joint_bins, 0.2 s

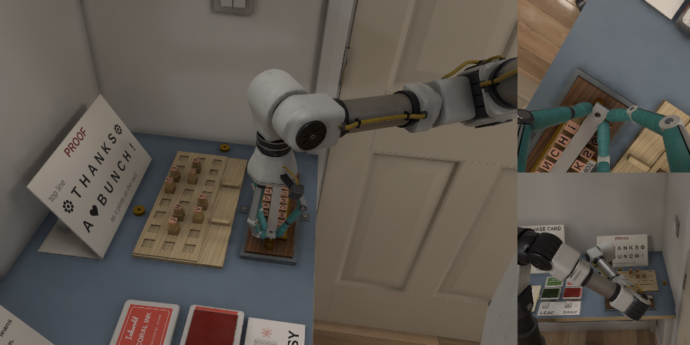R joints 16 53 -44 128 48 -96 30, 387 -258 63, 0 0 -100, 90 44 0, 14, tips 0 -22 201, 6 6 199, -9 5 199. Torso joints 487. Base. Camera 138 265 691, 36 -68 -64, -86 -50 5

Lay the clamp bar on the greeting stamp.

128 126 123 128 119 126 130 1 128 128 128 128 128 128 128 128 128 128 128 128 128
